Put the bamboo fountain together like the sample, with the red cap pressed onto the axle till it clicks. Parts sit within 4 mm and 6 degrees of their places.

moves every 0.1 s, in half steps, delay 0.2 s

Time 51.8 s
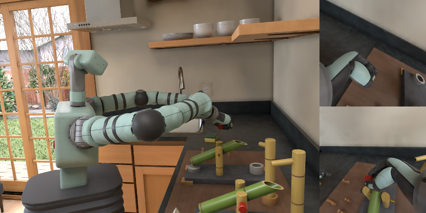C511 R555578530504561579597518481015t513524604i517551605m504553605e485549441 L568597594518553417417464458000t518463567i515461604m505463563e467559633

B477471500
B482477500
B488484500
B493492500
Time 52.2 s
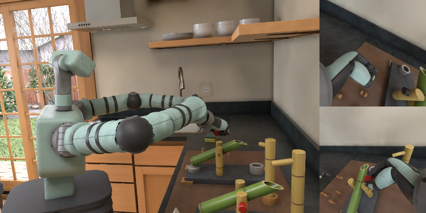C511 R547577509504561579597518481015t513524604i517551605m504553605e477549419 L560596573518553417417464458000t518463567i515461604m505463563e458560612

hold
hold
hold
hold
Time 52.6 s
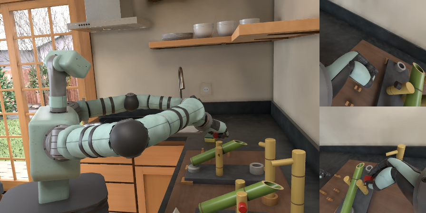C511 R546578506504561579597518481015t513524604i517551605m504553605e476549417 L559597570518553417417464458000t518463567i515461604m505463563e457560609

Rt500510498i500494498m499496499
hold
hold
Rt500508498i500495499m500497499
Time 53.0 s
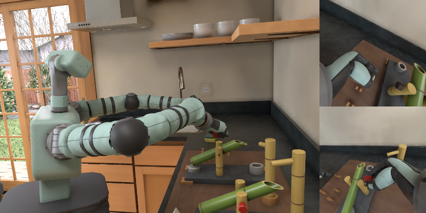C511 R546578506504561579597518481015t513524604i517551605m503553605e476549417 L559597570518553417417464458000t518463567i515461604m505463563e457559609

Rt500506498i500496499
hold
R498506499 L495500495
R501524496 L493508483
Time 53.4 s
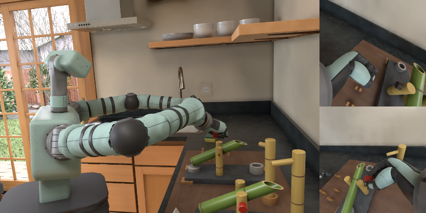C511 R546578506504561579597518481016t513524604i518551605m503553605e476549417 L559597570518553417417464458000t518463567i515461604m505463563e457559609

R505544495 L492516471
R505564495 L494522460
R503574497 L495526456
R504572499 L493524458
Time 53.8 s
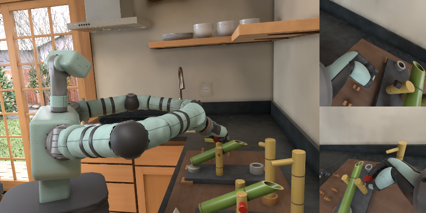C511 R547585505504561579597518481016t513524604i518551605m503553605e476553416 L558600566519553417417464458000t518463567i515461604m505463563e458561607

R503560505 L492516463
R502542516 L490508470
R502524522 L489502476
R502510522 L492498484
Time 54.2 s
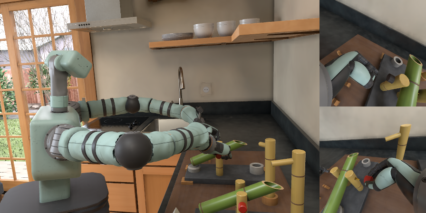C511 R548599505504561579597518481016t513524604i518551605m503553605e478558417 L558605557518553417417464458000t518463567i515461604m505463563e459562605

R501500518 L494496491
R499496513 L495496495
R498496507 L493496498
hold
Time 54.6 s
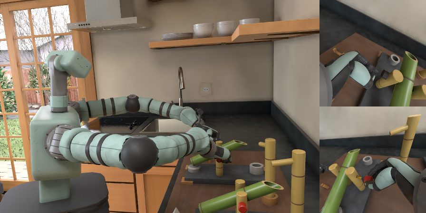C511 R549603510504561579597518481016t513524604i518551605m503553605e481561420 L557605553518553417417464458000t518463567i515461604m505463563e460561603

R497496503
L496496501
hold
hold
R497496505503502497500 L495496497
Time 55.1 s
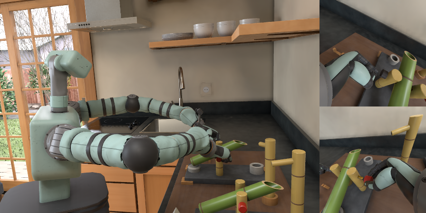C511 R550603510504561579597518481016t513524604i518551605m503553605e481561420 L557605553518553417417464458000t518463567i515461604m505463563e459561603

R498496507505504497500 L495496495
R498498507 L495496495
R498498507 L495496497
R498496509 L495498497
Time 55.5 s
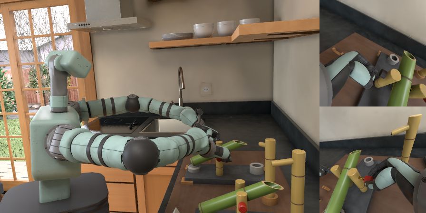C511 R550603511506559580596517480016t513524604i518551605m503553605e481563421 L557605552518553417417464458000t518463567i515461604m505463563e460560603

R499496511 L495496497
R499496513 L495496495
R499496513
R499496513 L494496500
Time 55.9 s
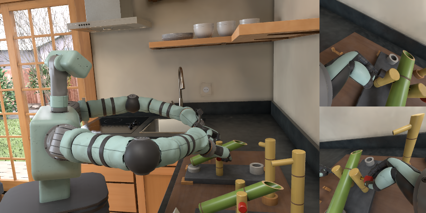C511 R550603513506559580596517480016t513524604i518551605m503553605e482563421 L557605551518553417417464458000t518463567i515461604m505463563e460560603

R499496513 L494496500
R499496511
R498498507
hold
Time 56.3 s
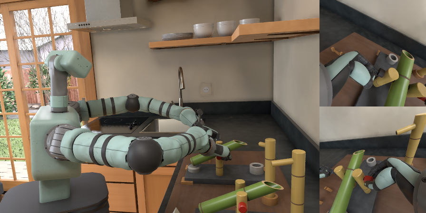C511 R551603515506559580596517480016t513524604i518551605m503553605e484564424 L557605551518553417417464458000t518463567i514460604m505463563e460560602

hold
L495496497
R499496504t501513496i500492497m501495498
Rt502522493i499487495m501492497 L495498495i500499500
R497498505t504529488i499482492m501490496 L494498493
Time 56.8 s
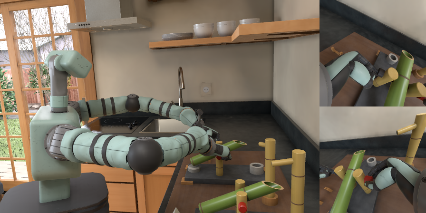C511 R551603516507559580596517480015t512524604i518551605m503553605e484564424 L557605550519553417417464458000t518463567i514460605m505463563e460560602

R498498507t505532485i499481491m501488495
R498498509t505533484i498481491 L494498491i500498501
R498498509 L495498489
R498500509i500480490 L495498489
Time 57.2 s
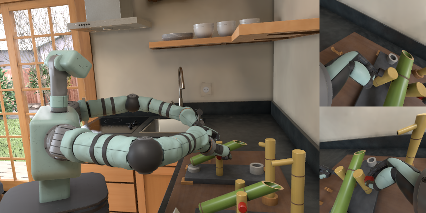C511 R551603516507559580596517480013t512525604i516549604m503553605e484564424 L556605550519553417417464458000t518463567i514459605m505463563e460560602

R498500509 Li500502499
Ri497484492m501487494
hold
L495500489i501503499
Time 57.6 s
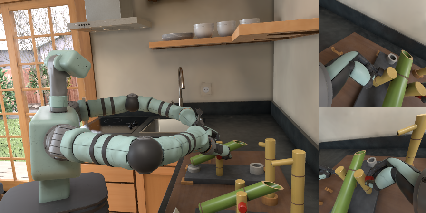C511 R551602516507559580596517479011t513526604i519548604m503553605e484564424 L556605550519553417417464458000t518463567i514457605m505463563e460559602

Rt504530485i501482491
Rt501528486i502480490m500487494 Li500502499
hold
hold
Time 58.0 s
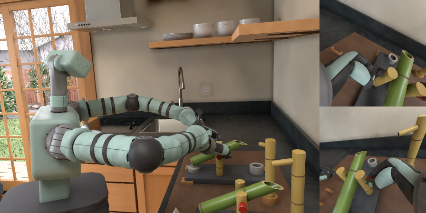C511 R551602516507559580597516480009t516529603i516548604m504553605e484564424 L556605550519553417417464458000t518463567i514459605m505463563e460559602

Ri499482491
R497502505t499522491i499486494m500490496 L496498491
R497502503t497516494i499490496m499492497 L497498495500500500500
R496500499t497513496i499492497m499493497 L496498499
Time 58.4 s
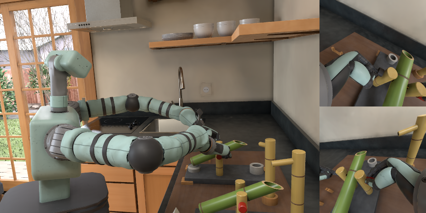C511 R551602516507559580596517480009t516529603i518548604m504552605e484564424 L556605550519553417417464458000t518463567i514459605m505463563e460559602

R495500497t496509497i498497499m500494497 L497498503
R495500495t496507498i499498499m501493497 L497496505i500501499
R497500495498500499500t496506498i500499499m501492496 L498496507i500501499
R497500495t496505499m500492497 L495496505499498498500i500499500
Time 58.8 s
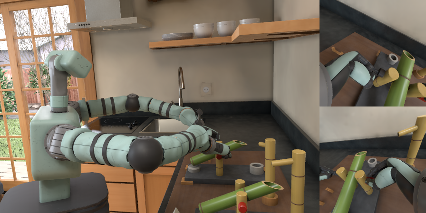C511 R551602516507559580597517480008t515529603i518546604m503553605e484563424 L557605551519553417417464458000t518463567i515462604m505463563e460560602

R497500495500500500500t496505498i500501500m500493497 Li500497501
hold
Ri500498500m501494498
Rt496505499 Li499499500
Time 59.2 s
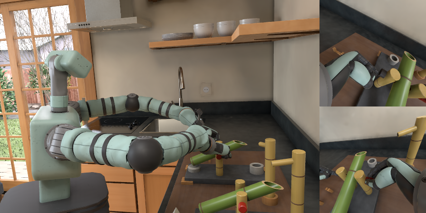C511 R551602516507559580597516480009t515528603i518547604m503553605e484563424 L557605552520553417417464457000t518463567i515462604m505463563e459559603

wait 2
Rm500494497 Li499496501
L498498499
hold
Rm500494498 Li500499501
hold
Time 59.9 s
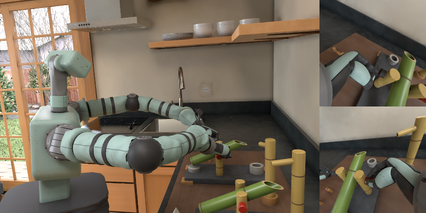C511 R551602516507559580597516480008t515528604i518545604m504552605e484563424 L557605552520553417417464457000t518463567i515462604m505463563e460560603

R496500499t496505498i499500500m500495498
Rt499502499i499500500m500498499 Li500499500
R496498499t500499500i500501500m500500499 L496496501
R490496480498502499500m500501500 L498496507
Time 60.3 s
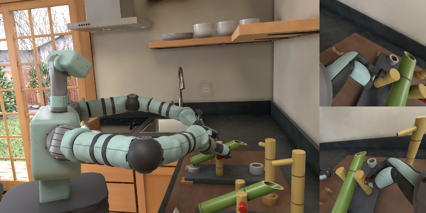C511 R551602516507559580597516480008t514528604i517545604m504552605e484563424 L557605551520553417417464457000t518463567i515461604m505463563e460560603

R487494458498508499500t500498500i501502500m500502500 L497496513
R482484449498518499500t500497500i500503500m500502500 L496496518
R479474452496530499500t499494500i500509501m500506500 L497496519
R484472457494536502500t499489500i500515501m500511500 L497494521
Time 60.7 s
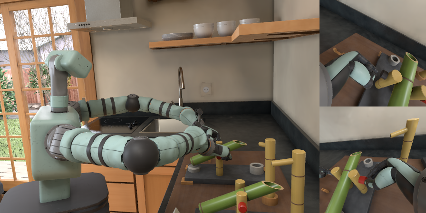C511 R549600508513560579595515473013t515525604i518547604m504554605e480561419 L557605554520553417417464457000t518463567i515460604m505463563e459560604

R494470462494536502500t498485500i500520501m500516500 L495494520
R504472468494536500500t499486500i500517501 L490494517
R511474470494536500500m500508500 L486492516
R516478473494536500500i500505500e516484521 L481488513
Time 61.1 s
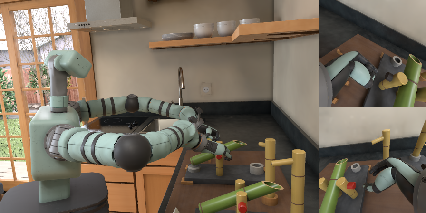C511 R548596500530563571586514451038t513514604i518563605m504567605e477558416 L557605557520553417417464457000t518463567i515460604m505463563e459561606

R521482476494536500500t500498500 L478484512
R521482478494536500500 L474484511
R522482480494536500500 L472484512
R524484481494536500500 L474484513
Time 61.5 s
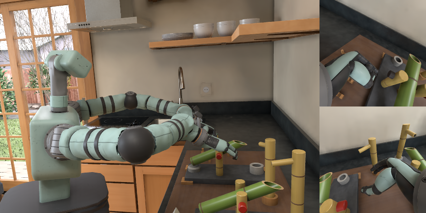C511 R553592493548566558569511429051t513507604i518571605m504571605e479555419 L554603560520553417417464457000t518463567i515460604m505463563e457558610

R526486483494536500500e525476541 L476486512
R526486483494536500500 L478488510
R526484483494536500500 L479488508
R530486482494536500500 L481490507
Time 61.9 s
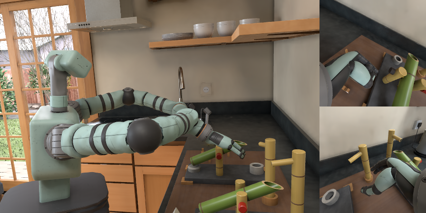C511 R560589488561568540548508413052t513507604i518571605m504572605e484552426 L549600563520553417417465457000t518463567i515460604m505463563e453553616

R532486481494536500500 L483490505
R535488483494536500500 L486490504
R539488481493536498500e520474569 L488492503e501502504
R542494480495534497500e519476573 L490494503e501500502
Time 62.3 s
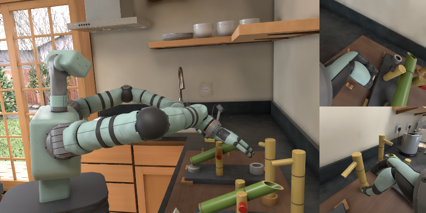C511 R567587483569570519522504403052t513507604i518571605m504572605e489547437 L546599564520553417417464457000t518463567i515460604m505463563e451550618

R542498480496530499500e519494573 L493494504
R532508487496520501500e513506557 L492494502
R519514493498510499500e510510539
R510512497e508508523 L494496500
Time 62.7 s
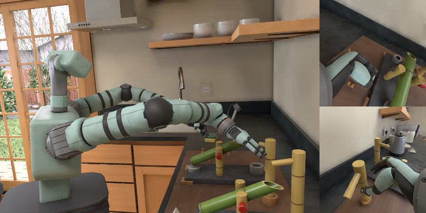C511 R578587478572570498497500400052t513507604i518571605m504572605e493543454 L545598565520553417417464457000t518463567i515460604m505463563e450548620

R502506499e504504514
R498502501
hold
hold
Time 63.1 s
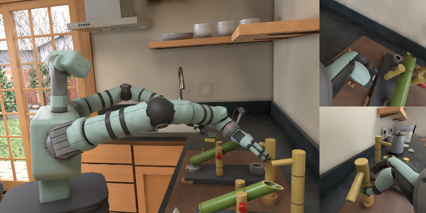C511 R580590478572569497496500400052t513507604i518571605m504572605e494543456 L544598565520553417417464457000t518463567i515460604m505463563e450548620

R506512498e504508514
R512524497501500502500e508516523
R514528496e508520523
R512526497t500502500i500498500m500498500e506516523
R508520500t500505500i500497500m500499500
